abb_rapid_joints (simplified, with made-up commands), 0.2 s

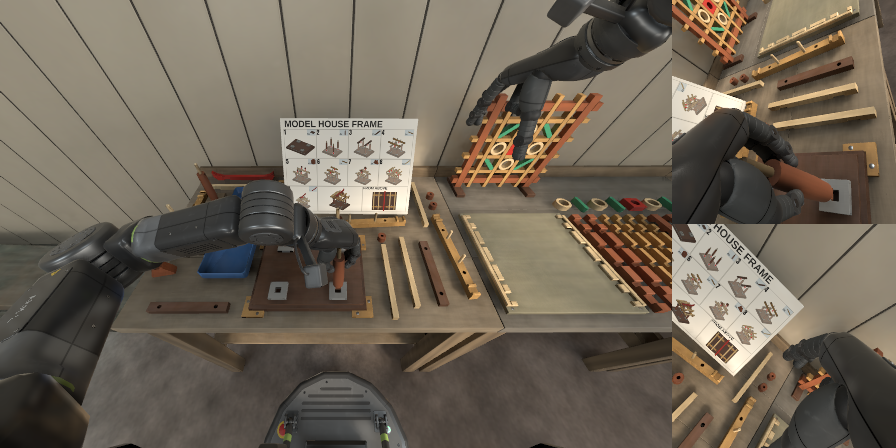R joints 115 61 -76 106 88 -89 36, 471 -273 1161, 0 0 -100, 99 17 0, 96, tips 15 -12 123, 23 106 124, 6 106 125, -10 40 66, -21 39 60. L joints 72 32 -68 128 61 -77 31, 353 -8 936, 0 0 -100, -51 86 0, 19, tips 15 -28 124, 24 -62 125, 6 -61 125, -10 -42 56, -22 -42 51. Torso joints 261. Base. Head 0 45. Camera 106 -2 1347, 66 0 -75, 0 -100 0
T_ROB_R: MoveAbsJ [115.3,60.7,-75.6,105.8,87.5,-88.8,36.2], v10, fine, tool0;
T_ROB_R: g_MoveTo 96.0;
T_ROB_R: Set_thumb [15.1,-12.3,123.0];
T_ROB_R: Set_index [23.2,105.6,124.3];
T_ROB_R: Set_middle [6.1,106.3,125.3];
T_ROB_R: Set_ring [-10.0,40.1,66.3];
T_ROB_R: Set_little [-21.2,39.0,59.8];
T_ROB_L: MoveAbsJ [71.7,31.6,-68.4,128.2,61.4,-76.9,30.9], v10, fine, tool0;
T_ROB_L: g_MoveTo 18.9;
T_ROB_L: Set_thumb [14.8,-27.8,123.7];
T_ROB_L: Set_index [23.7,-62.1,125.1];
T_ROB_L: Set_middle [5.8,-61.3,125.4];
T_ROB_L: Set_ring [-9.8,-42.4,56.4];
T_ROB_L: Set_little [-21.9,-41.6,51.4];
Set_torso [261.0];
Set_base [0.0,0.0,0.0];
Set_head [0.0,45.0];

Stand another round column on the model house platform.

T_ROB_R: Set_thumb [14.9,-12.0,123.1];
T_ROB_R: Set_index [22.6,105.6,124.3];
T_ROB_R: Set_middle [5.4,106.3,125.3];
T_ROB_R: Set_ring [-10.1,40.2,66.3];
T_ROB_R: Set_little [-20.9,39.0,59.9];
T_ROB_L: MoveAbsJ [71.3,31.4,-68.7,128.4,60.7,-76.7,31.1], v30, fine, tool0;
T_ROB_L: g_MoveTo 3.7;
T_ROB_L: Set_thumb [15.0,-34.7,122.0];
T_ROB_L: Set_index [23.3,-58.2,123.7];
T_ROB_L: Set_middle [5.8,-58.0,124.1];
T_ROB_L: Set_ring [-9.9,-42.5,56.1];
T_ROB_L: Set_little [-21.5,-41.1,51.3];
Set_head [0.0,44.9];
